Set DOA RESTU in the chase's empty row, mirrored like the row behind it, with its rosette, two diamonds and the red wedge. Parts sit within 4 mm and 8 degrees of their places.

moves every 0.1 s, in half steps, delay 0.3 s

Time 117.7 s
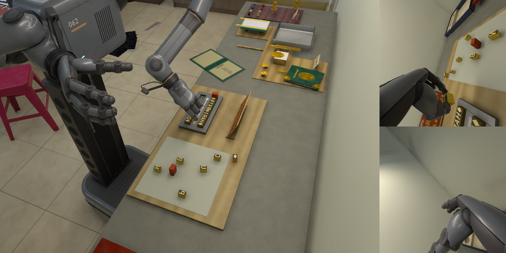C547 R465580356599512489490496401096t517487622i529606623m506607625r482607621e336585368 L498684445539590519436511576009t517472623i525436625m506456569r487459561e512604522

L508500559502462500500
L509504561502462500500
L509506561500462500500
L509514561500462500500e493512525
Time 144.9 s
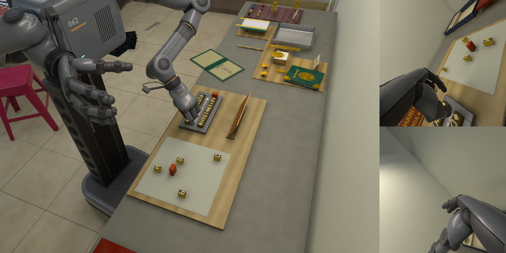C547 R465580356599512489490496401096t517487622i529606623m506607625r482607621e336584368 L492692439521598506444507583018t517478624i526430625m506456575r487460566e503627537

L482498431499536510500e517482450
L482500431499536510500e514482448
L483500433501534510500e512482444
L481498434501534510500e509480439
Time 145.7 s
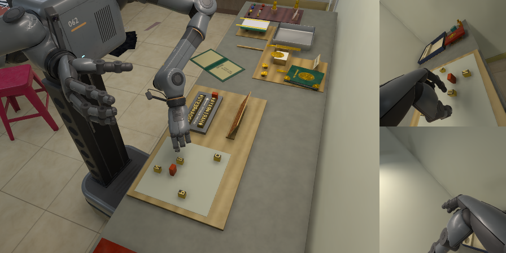C547 R465580356599512489490495401096t517487622i529606623m506607625r482607621e336584368 L483692406506600499497501600018t517478624i526430625m506456575r487460566e509619513

L487512455503522506500
L493512473500514504500
L497508488
L500504498500502500500
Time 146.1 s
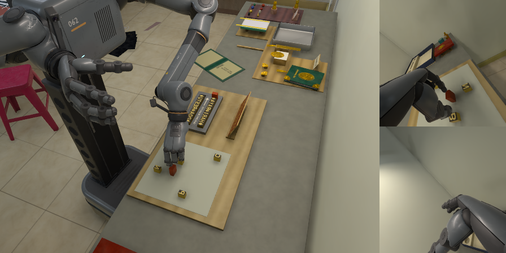C547 R465580356599512489490496401096t517487622i529606623m506607625r482607621e336584368 L479694394501600501519499598018t517478624i526430625m506456575r487460566e508613497

hold
hold
hold
L502508502500494500500
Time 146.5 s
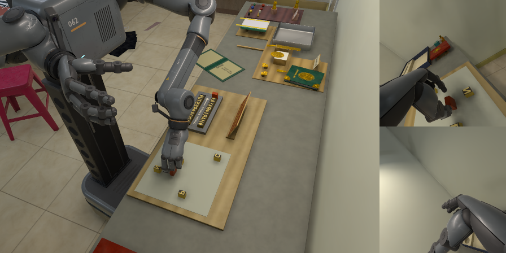C547 R465580356599512489490495401096t517487622i529606623m506607625r482607621e336584368 L479695392500600501522499598018t517478624i526430625m506456575r487460566e507612495

L504518502500490500500
L504524502
L502522500
L500518500
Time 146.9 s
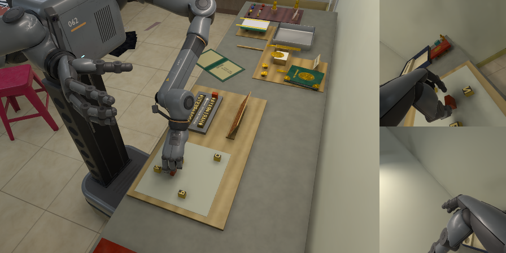C547 R465580356599512489490496401096t517487622i529606623m506607625r482607621e336584368 L480697392500600501518499598018t517478624i526430625m506456575r487460566e507615496

L500512500
L500506500
hold
hold
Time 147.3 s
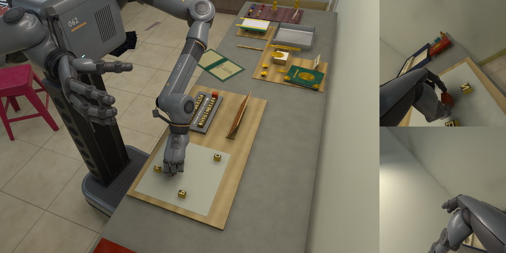C547 R465580356599512489490496401096t517487622i529606623m506607625r482607621e336584368 L480701392500600501518499598018t517478624i526430625m506456575r487460566e506618495

Lt500497500i500501501
Lt500495500i500504501
Lt500495500
Lt499495500i499507500
Lt499495500i499507500
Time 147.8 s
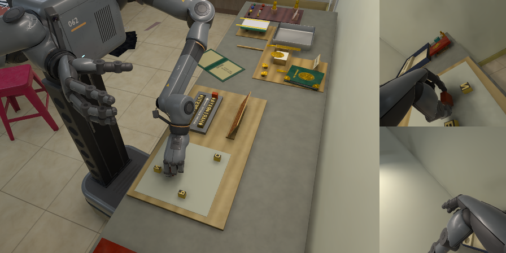C547 R465580356599512489490496401096t517487622i529606623m506607625r482607621e336584368 L480701392500600501518499598014t517475624i525432626m506456575r487460566e506618495

Lt500495500i499508500
Lt501497499i500505498
Lt502495498i500506497m500500497r500500498
Lr500500497
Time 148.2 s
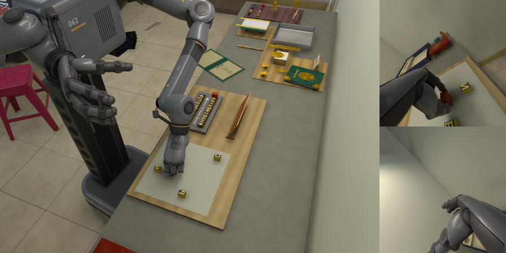C547 R465580356599512489490496401096t517487622i529606623m506607625r482607621e336584368 L480701392500600501518499598009t516472624i525436626m506456575r487460566e506618495

L500490502t501495499i500504499m500500497
L501478506500502500500m500500497r500500497
L504456518498508500500
L510440533500516500500
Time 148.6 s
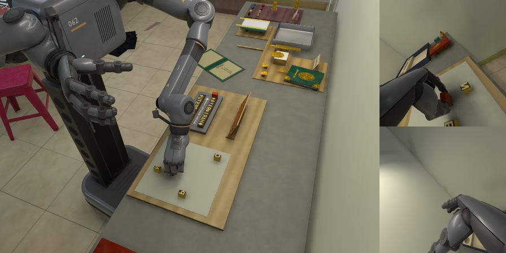C547 R465580356599512489490496401096t517487622i529606623m506607625r482607621e336584368 L480700392500600501518499598009t517472624i525437625m506456572r487460564e506617496

L516430553500524500500t501495499m500500498r500499498e528404537
L520428570500530500500
L521438580502534500500
L523452582502536500500
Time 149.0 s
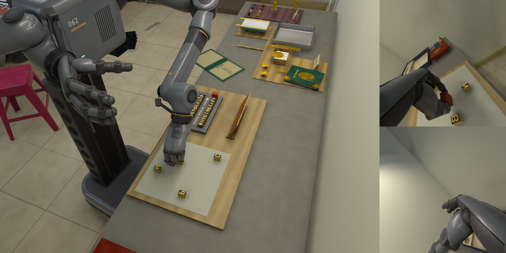C547 R465581356599512489490496401096t517487622i529606623m506607625r482607621e336584368 L483686401500600500531500595009t517472624i525436625m506456569r487459561e511604501

L523472582502538500500
L523488582502538500500
L523498584502538502500
L523500584502538502500
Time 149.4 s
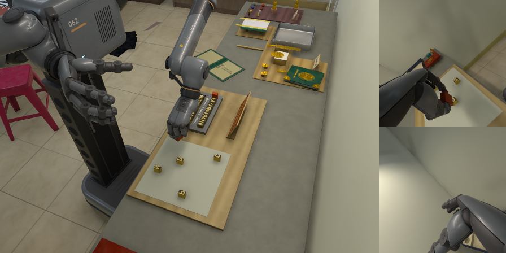C547 R465580356599512489490496401096t517487622i529606623m506607625r482607621e336585368 L487677419501600500555500583009t517472624i525436625m506456568r487459560e513588514

L523500584502538500500
L523500584502538500500e492504553
L523502584502538502500e491498545
L523502584502538502500e490494539
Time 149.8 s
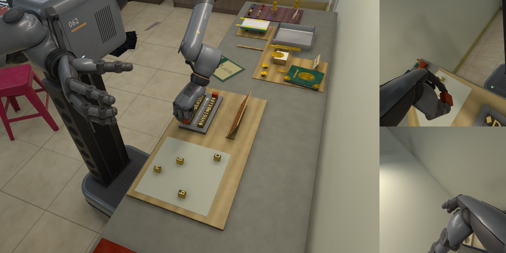C547 R465580356599512489490495401096t517487622i529606623m506607625r482607621e336585368 L492677437501600500576500565009t517472624i525436625m506456568r487459560e512591529

L523502584502538500500e488498541
L523502584502538500500e488496538
L523504584502536500500
L525506582502536500500
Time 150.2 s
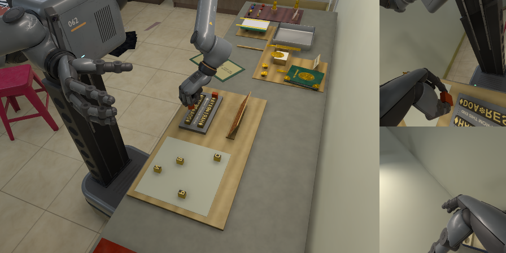C547 R465580356599512489490496401096t517487622i529606623m506607625r482607621e336584368 L497677455500600500591500541009t517472624i525436625m506456568r487459560e510590539

L523516584502538500500
L523530584502538500500
L523542582502536500500
L522550576502534500500e497510508
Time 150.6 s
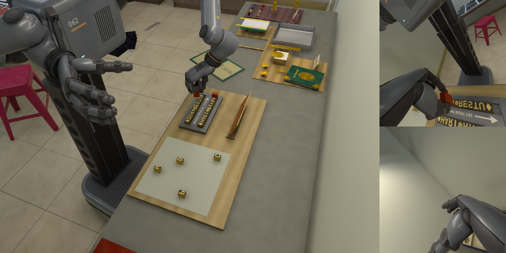C547 R465580356599512489490496401096t517487622i529606623m506607625r482607621e336584368 L501679471500600500598500518009t517472624i525436625m506456568r487459560e507589546

L517548561502526500500
L511540543502518500500
L505530524502510500500
L503518508500504500500
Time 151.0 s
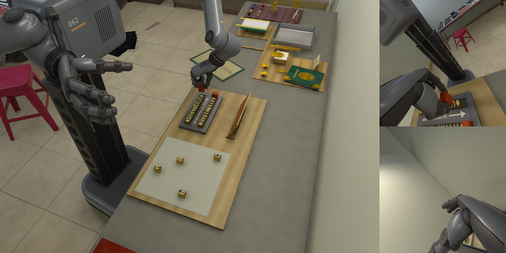C547 R465580356599512489490495401096t517487622i529606623m506607625r482607621e336584368 L506689488500600500600500492009t517472624i525436625m506456568r487459560e505592550

hold
hold
hold
hold
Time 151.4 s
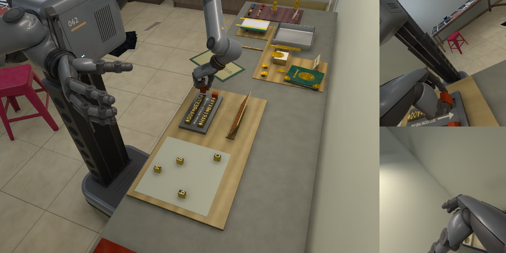C547 R465580356599512489490496401096t517487622i529606623m506607625r482607621e336584368 L506693490500600500599500489009t517472624i525436625m506456568r487459560e505594549

L498502498502498500500
L498506496502496500500
L498514496
L500518498
L500516500
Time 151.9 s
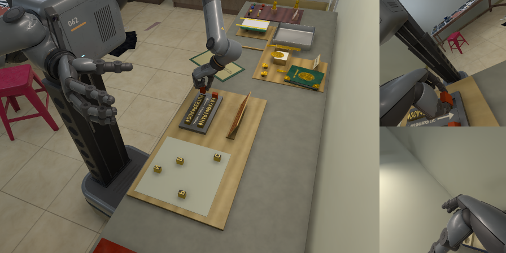C547 R465580356599512489490496401096t517487622i529606623m506607625r482607621e336584368 L506694489500600501600500491009t517472624i525436625m506456568r487459560e506594549

L500512500
L500508500
L500506500
hold
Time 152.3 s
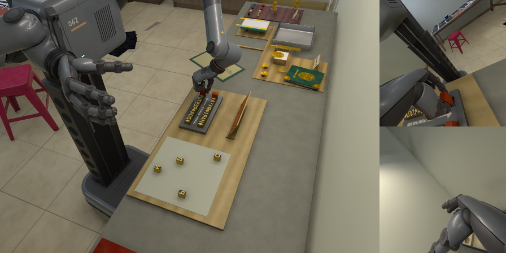C547 R465580356599512489490496401096t517487622i529606623m506607625r482607621e336584368 L506697489500600501600500491009t517472624i525436625m506456568r487459560e506596548

hold
hold
L500500502500492500500t502487496i499514495
L502500504500484500500t503474491i498525489
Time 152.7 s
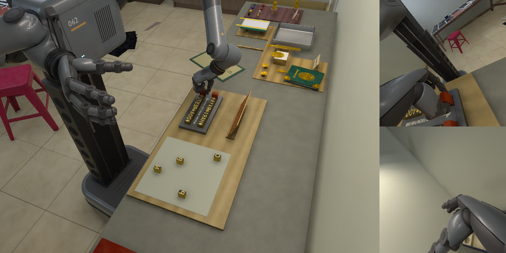C547 R465580356599512489490496401096t517487622i529606623m506607625r482607621e336584368 L506698489500600501600500491009t517472624i525436625m506456568r487459560e506597548

L502500504500486500500t505463483i497536480m500500498r500499499
L502502502500490500500m500500497r500499498
L500506500500492500500i497536480r500499497
L500510500500494498500t510466485m500499498
L500512500500496500500t511467485m500499498
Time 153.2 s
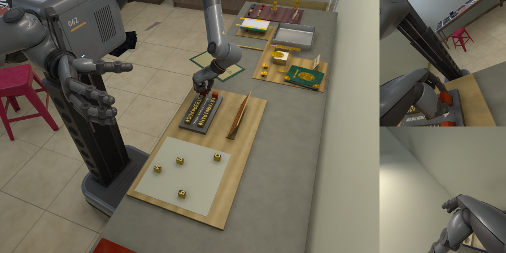C547 R465580356599512489490495401096t517487622i529606623m506607625r482607621e336584368 L506698490500600501600500500005t512468622i525438625m506456566r487458559e505596549

L502514500500498500500
L502516500
L502518500
L504516500t513468485r500499499
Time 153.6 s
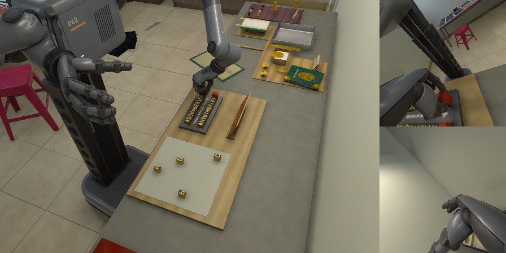C547 R465580356599512489490496401096t517487622i529606623m506607625r482607621e336584368 L506699490500600501600500504004t511467622i525437625m506455564r487458557e505597550

hold
hold
L502506500t507483495i498521492
L500500500500500500500t499500500i500501500r500501501
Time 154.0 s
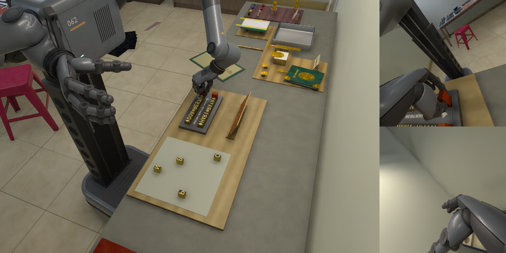C547 R465580356599512489490495401096t517487622i529606623m506607625r482607621e336584368 L506699490501600501600499504004t511467621i525437625m506455564r486457557e505597550

Lt499501500i500499500
L500500500t500501500i500499500
L498490500500508500500t500502500i500499500
L496476498500516500500t500502500i500499500e503486492
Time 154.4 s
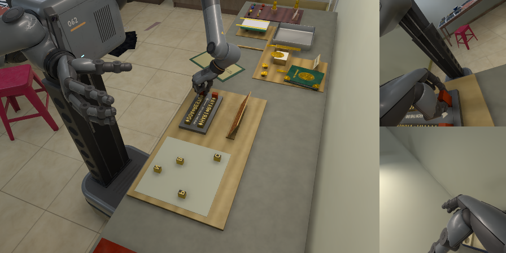C547 R465580356599512489490496401096t517487622i529606623m506607625r482607621e336584368 L506699490501600501600499504007t511468622i525435626m506455564r486458557e505597550

L496470496500520500500t503507500i501496499m500501504r500501503
L496472496500520502500t503503501i500499499m500501505r500501505
L498480498500512502500t503501501i500501499m500501505r500501504
L498488500t503499501i500503500m500500505r500501504
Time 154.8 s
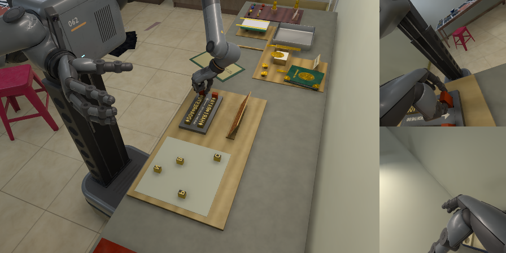C547 R465580356599512489490496401096t517487622i529606623m506607625r482607621e336584368 L505695490501600501600499494011t511471622i525432626m506455564r487458558e506594549

R502500502 Lm500500505r500501504
Lm500500505r500501504
R498500500 L500500500t502499501i500502500r500500503
R498500498 Lt501496500i499505500m500500502
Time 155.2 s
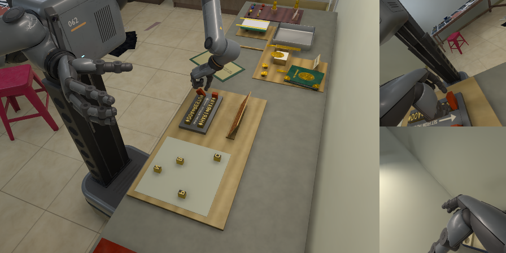C547 R465580356599512489490495401096t517487622i529606623m506607625r482607621e336584368 L505692489500600501599500489011t515473623i525434625m506456571r487460564e505593549

Lt501496500
Lt500495500i499505500
Lt500496500i499505500
Lt500496500i500505500
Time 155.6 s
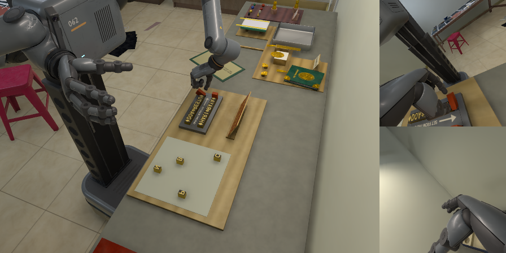C547 R465580356599512489490496401096t517487622i529606623m506607625r482607621e336584368 L505692489500600501599500489008t517471623i525437625m506456575r487460566e505593549

Lt500496500i499506500
Lt500496500i499506500
Lt500496500i500506500
Lt500496500
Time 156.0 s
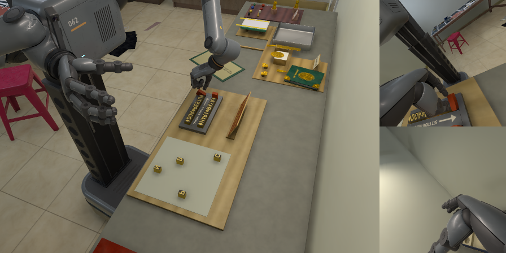C547 R465580356599512489490496401096t517487622i529606623m506607625r482607621e336584368 L505692489500600501599500489000t517465623i524444625m506456575r487460567e505593549

Lt500496500
L500502500t500496500
L500506500t501496499i500504499
L500508500t501497499i500503499m500500498r500500498
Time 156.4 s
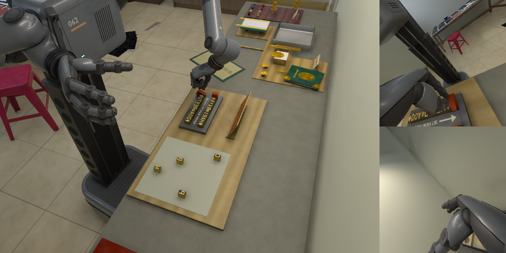C547 R465580356599512489490496401096t517487622i529606623m506607625r482607621e336584368 L505692489500600501599500489000t517462624i524449625m506456575r487460567e505593549

L502506500
L504506502t501496499i500504499m500500498r500500498
L504506502m500500497r500500498
L502506500r500499498
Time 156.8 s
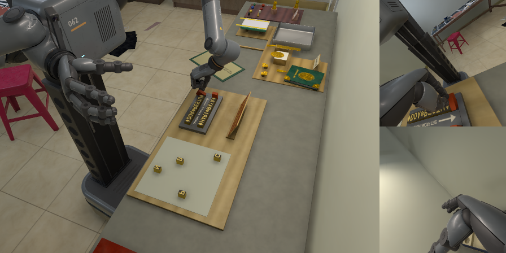C547 R465580356599512489490496401096t517487622i529606623m506607625r482607621e336584368 L505693489500600501599500489000t517461624i524449625m506456574r487460566e506594549

L502504500t501497499i500503499r500500499
L502504500i500502499
L502506500m500500501
L502506500t500497499
